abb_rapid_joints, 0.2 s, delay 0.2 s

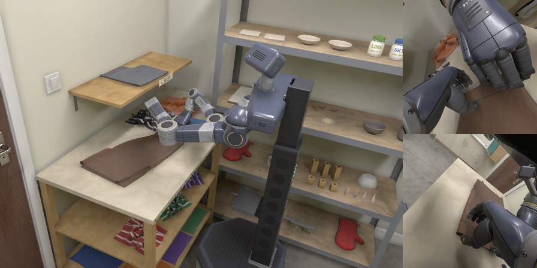R joints -53 72 87 96 -33 -115 -112, 455 -49 867, 1 11 -99, 15 98 11, 45, tips 15 17 125, 21 76 125, 4 77 125, -13 78 122, -27 79 109. L joints 9 80 -85 52 107 -65 -53, 568 -46 856, 0 3 -100, -2 100 3, 45, tips 15 -17 124, 21 -77 125, 4 -77 126, -13 -77 121, -28 -80 110. Torso joints 505. Base. Camera -230 1429 1837, 31 -80 -50, -91 -40 7
T_ROB_R: MoveAbsJ [-52.7,72.0,87.1,95.7,-32.9,-115.4,-112.3], vmax, fine, tool0;
T_ROB_R: g_MoveTo 44.7;
T_ROB_R: Set_thumb [15.0,17.0,124.6];
T_ROB_R: Set_index [20.9,76.5,125.2];
T_ROB_R: Set_middle [4.1,76.8,125.4];
T_ROB_R: Set_ring [-12.7,77.5,122.0];
T_ROB_R: Set_little [-27.5,79.4,109.2];
T_ROB_L: MoveAbsJ [9.2,80.4,-84.7,51.8,106.6,-65.1,-53.4], vmax, fine, tool0;
T_ROB_L: g_MoveTo 45.2;
T_ROB_L: Set_thumb [15.1,-16.6,124.5];
T_ROB_L: Set_index [20.7,-77.0,125.0];
T_ROB_L: Set_middle [4.0,-76.6,125.7];
T_ROB_L: Set_ring [-12.7,-77.4,121.4];
T_ROB_L: Set_little [-27.5,-79.7,109.5];
Set_torso [505.4];
Set_base [0.0,0.0,0.0];

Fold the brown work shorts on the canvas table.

T_ROB_R: MoveAbsJ [-52.0,72.1,87.1,94.5,-32.8,-114.9,-112.1], vmax, fine, tool0;
T_ROB_R: g_MoveTo 44.8;
T_ROB_R: Set_thumb [15.2,16.3,124.7];
T_ROB_R: Set_index [20.8,77.2,125.6];
T_ROB_R: Set_middle [4.1,76.8,124.9];
T_ROB_R: Set_ring [-12.7,78.0,121.9];
T_ROB_R: Set_little [-27.4,80.0,109.3];
T_ROB_L: MoveAbsJ [7.8,80.6,-84.4,49.3,106.9,-66.0,-54.7], vmax, fine, tool0;
T_ROB_L: g_MoveTo 45.3;
T_ROB_L: Set_thumb [15.2,-16.3,124.5];
T_ROB_L: Set_index [20.7,-77.1,125.0];
T_ROB_L: Set_middle [4.0,-76.6,125.9];
T_ROB_L: Set_ring [-12.7,-77.2,121.3];
T_ROB_L: Set_little [-27.5,-79.6,109.5];
Set_base [0.0,0.6,0.0];
